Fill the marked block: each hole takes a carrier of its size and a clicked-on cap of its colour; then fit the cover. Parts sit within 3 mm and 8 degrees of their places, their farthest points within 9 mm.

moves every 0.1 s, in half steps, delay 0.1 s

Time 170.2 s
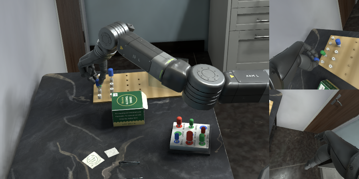C533 R557640632500600500412500547096t515488623i521606624m504606625r487607622l472604602e637624664 L455677537502600502583500444007t516466624i524442625m507444625r490460562l479461556e534649475

L559434452500506503500r500500497l500500498
L577468436500506500500
L586488428500506500500t500492498r500499497l500499498
L590494426501506501500t500491497m499505498l500499498
L594496425501506501500t500490497i499505498
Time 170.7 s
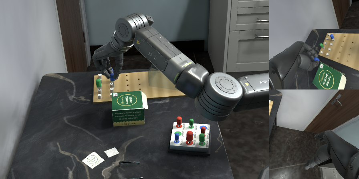C533 R557640632500600500412500547096t515488623i521606624m504606625r487607622l472604602e637624664 L471666524500600502580501440007t516466624i523442625m507444625r491459558l479460553e541647460

L594496428500508500500r499499499l500499499
L593496429500508500500m500506498r499499499l500499499
L593498426500508500500
L593498426500506500500
L593498426500506500500r500499499
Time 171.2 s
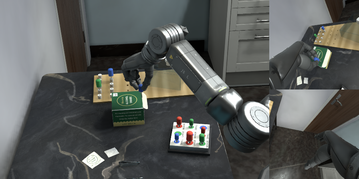C533 R557640632500600500412500547096t515488623i521606624m504606625r487607622l472604602e637624664 L493666506498600503576503436007t515465624i523443625m506445626r490458557l478459552e556655439

L593496426500508500500
L593496426500508500500e572544454
L593498426500508500500e571550461
Re492508500 L588506431500506500500e569556468
L577526439500506500500e576558473
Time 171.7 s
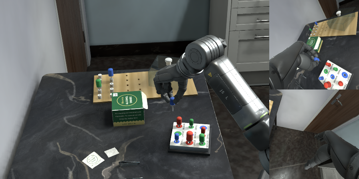C533 R557640632500600500412500547096t515488623i521606624m504606625r487607622l472604602e637625665 L515667487497600503573504431007t515465624i523443625m506445626r490458556l478459551e575665425

L562548452501506501500e576554478
L538556473500506500500t500492498i500504499m500505498r500499500e558542486
L514546492t500494498i500503499m500504498
L501526501t500493498
hold
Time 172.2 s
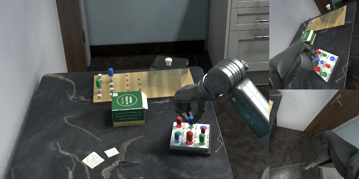C533 R557640632500600500412500547096t515488623i521606624m504606625r487607622l472604602e637625665 L525678479497600503570505429007t515466624i524443625m506445626r490457556l478459551e590677421

L503498500i499502499
hold
hold
L503498500
L501502499
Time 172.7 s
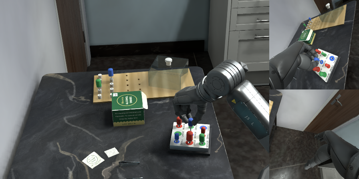C533 R557640632500600500412500547096t515488623i521606624m504606625r487607622l472604602e637625665 L525678479497600503570505429007t515466624i524442625m506444626r490457556l478459551e591677420

L500504497
L500506497
L501506499
L503506500
L503508500
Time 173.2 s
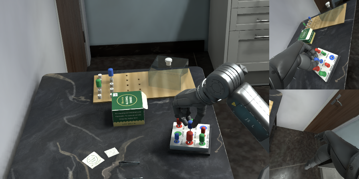C533 R557640632500600500412500547096t515488623i521606624m504606625r487607622l472604602e637625665 L525680479497600503570505429007t515466624i524442625m506444626r490457556l478459551e592678420

L501510501
L501510501
L503506500
L503504500
L503504500
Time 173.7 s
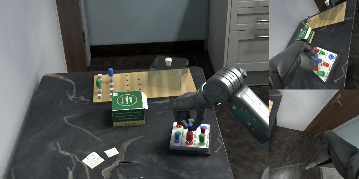C533 R557640632500600500412500547096t515488623i521606624m504606625r487607622l472604602e637625665 L525683479497600503570505429007t515466624i524442625m506444626r490457556l478459551e594678420

Lt500496499i500501500m500502499
L501500501t500499500i500501500m500501500
Lt500501500i500499500m500499500
Lt500502500i500498500m500498500
L503498500t500502500i500497500m500498500
